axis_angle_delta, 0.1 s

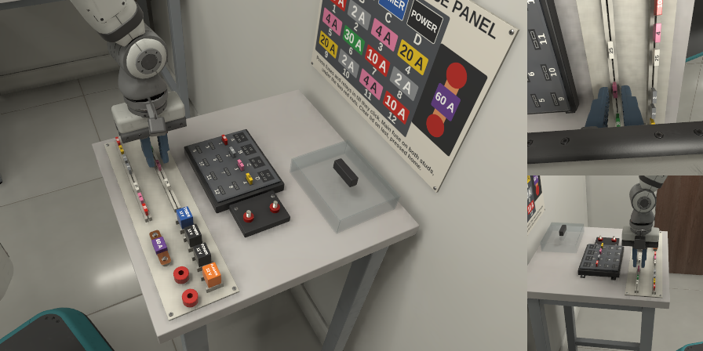R 455 -64 38, 0 0 -100, -95 33 0, 15. Camera 153 -598 626, 51 46 -73, 70 -71 5

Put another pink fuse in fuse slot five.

position: 0.0 0.0 -1.2; rotation: -0.05 -0.99 0.11 0.1; gripper: 0.0
